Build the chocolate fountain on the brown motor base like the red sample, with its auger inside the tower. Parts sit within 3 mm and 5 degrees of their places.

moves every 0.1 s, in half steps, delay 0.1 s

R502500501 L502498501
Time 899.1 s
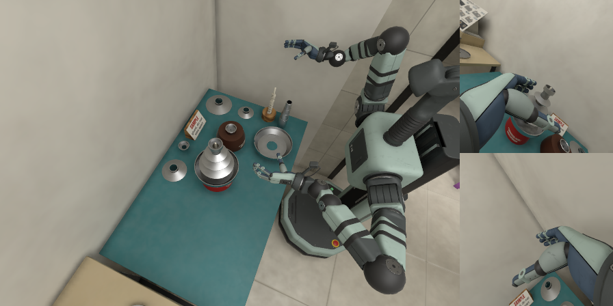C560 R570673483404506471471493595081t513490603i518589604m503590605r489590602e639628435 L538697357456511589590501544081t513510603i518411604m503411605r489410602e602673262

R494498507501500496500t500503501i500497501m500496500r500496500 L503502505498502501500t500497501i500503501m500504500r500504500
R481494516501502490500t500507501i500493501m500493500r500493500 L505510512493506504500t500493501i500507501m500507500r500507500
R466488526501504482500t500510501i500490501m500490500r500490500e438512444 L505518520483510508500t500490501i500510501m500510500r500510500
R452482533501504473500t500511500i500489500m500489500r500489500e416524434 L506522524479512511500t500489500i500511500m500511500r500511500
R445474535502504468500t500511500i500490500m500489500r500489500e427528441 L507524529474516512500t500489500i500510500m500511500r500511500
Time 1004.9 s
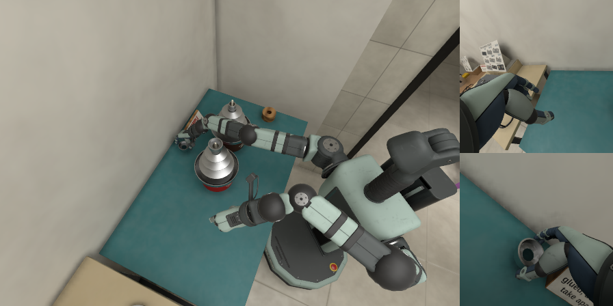C560 R444779423492598483410500544070t512499605i520582605m505581605r492534555e525703389 L498683303483593533590500544032t513491605i513431606m506463562r492466555e588642263

Rt500503500i500496500m500496500r500499500
Rt500504500m500495500
Rt500505500i500496500
Rt500505500i500496500m500495500
Rt500504500i500496500m500495500
Rt500505500i500496500m500495500
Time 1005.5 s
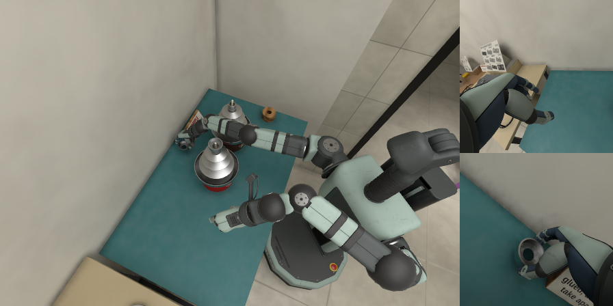C560 R444779423492598483410500544057t513505604i520575606m505574605r492533555e525703389 L498683303483593533590500544032t513491605i513431606m506463562r492466555e588642263

Rt500499500i500496500m500499500
Rt500499500i500496500m500501500
Rt500502500i500501500m500499500
Rt500510500i500499500m500496500r500501499
Rt501516499i500496500m500493499r500500497
R502488499t501516499i499494500m500492499
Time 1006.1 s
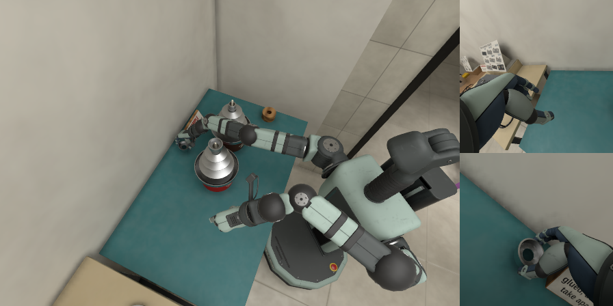C560 R444779423492598483410500544054t513506604i520573606m505572605r492534555e525703389 L498683303483593533590500544032t513491605i513431606m506463562r492466555e588642263

R502474499i499492500m500491499r500500498
R503462497r500500498
R503460497r500500498e498484493
R505472497r500500498
R505486497
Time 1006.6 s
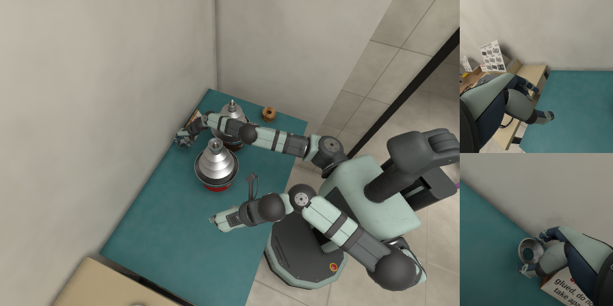C560 R444772423492598483410500544052t513508605i520572606m505571606r492534551e525698387 L498683302483593533590500544032t513491605i513431606m506463562r492466555e588642263

Rr500500498
hold
hold
R509480498t500515498r500501498
R516458496500504500500
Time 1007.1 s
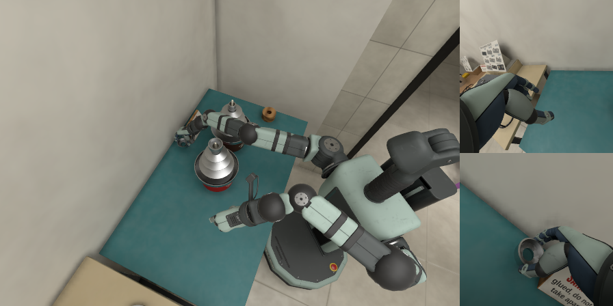C560 R444770423492598483410500544052t513508605i520572606m505571606r492534549e524697386 L498683303483593533590500544032t513491605i513431606m506463562r492466555e588642263

R533436494500506500500
R549424496501506498500
R556414500501508498500t500513499i500494500r500501499
R559408503500508500500t500512500m500493499e513430460
R561408506500506500500t500511500i500495500
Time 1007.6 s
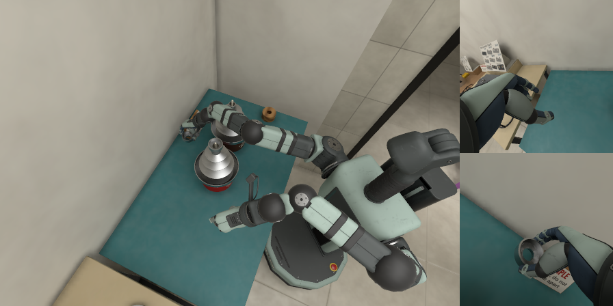C560 R454753423491598483413500549052t513508604i520572606m505571606r492535547e525682377 L498683302483593533590500544032t513491605i513431606m506463562r492466555e588642263

R560408508501506498500m500494499
R560408508501506498500t501514499i499494500m500492499
R560408510500506500500t501521497i499491499m500489498
R560408510500506500500t501523496i499490499m500488497
R561408512499506498500
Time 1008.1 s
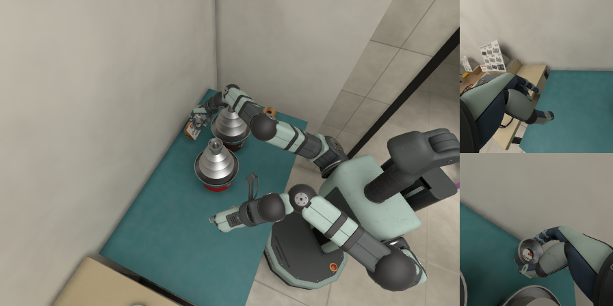C560 R469729426489598484416499554051t513508605i520572605m505571606r492536547e532663370 L498683303483593533590500544032t513491605i513431606m506463562r492466555e588642263

R561408512501504498500t501519497i499491499m500490498e533454492
R562410514500504500500t501515499i499493500m500492499r499501500
R564412515500506500500t501511499i499495500m500494499
R566412515500506500500t501508499i500497500m500495499
R568416518500506500500t500506500i500498500m500496500r500500501
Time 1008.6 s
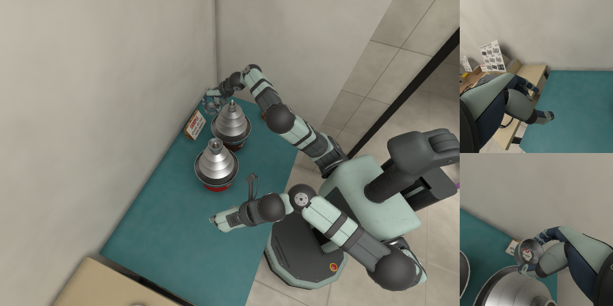C560 R487703430489598485419500559052t513507604i520572605m505571605r491536547e545647367 L498683303483593533590500544032t513491605i513431606m506463562r492466555e588642263

R573422521501508498500m500497500r500499502
R574444524501508498500m500496500
R570466525500510500500t500510500i500496500m500495499e522482504
R556496521498510499500t501515499i499494500m500492499e506496502
R538520514500510500500t501517498i499493500m500491498r500500499
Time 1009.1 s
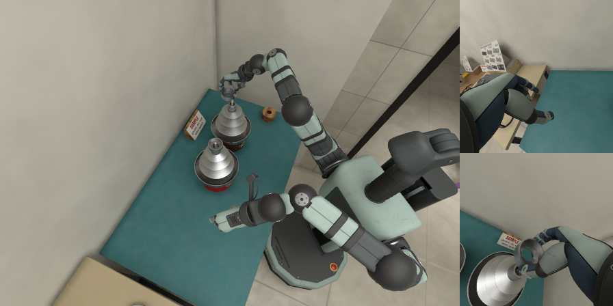C560 R505692436488598486424500565052t513507605i520572605m505571605r491536548e553640368 L498683303483593533590500544032t513491605i513431606m506463562r492466555e588642263

R520526509500508500500i499492500
R511514505500508500500r500501499
R506504502t500514499i500494500m500493499
R504500499t500512499i500495500m500494499
Rt500511499
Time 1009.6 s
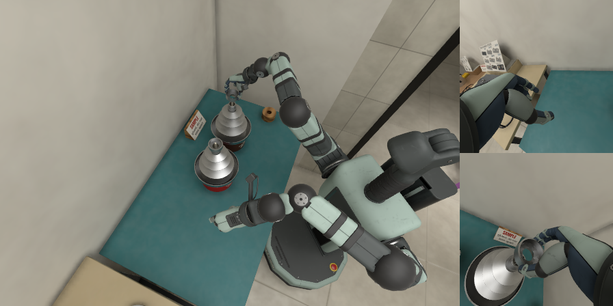C560 R507696438487598486428500569052t513508604i520572605m505571605r491536547e551641367 L498683302483593533590500544032t513491605i513431606m506463562r492466555e588642263

Rt500510499i499496500
Rm500494499
Rr500500499
R502506499
R502524499t500510500
R502534499
R502534499m500495500
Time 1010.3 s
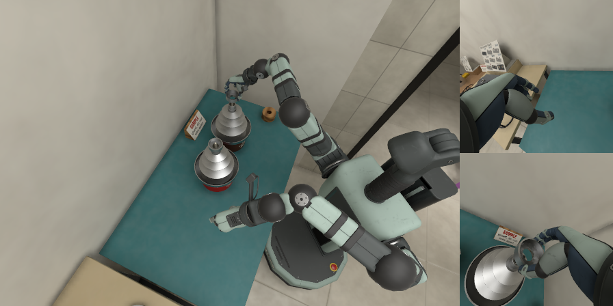C560 R507699438487598486428500569052t513507604i520572605m505571605r491536546e550643367 L498683302483593533590500544032t513491605i513431606m506463562r492466555e588642263

R502528499t500512499i500495500m500494499
R502520499t501515499i500494500m500493499
R502516499t501516499i500493500m500492499
R503516497t501515499
R502512499t501514499i499494500
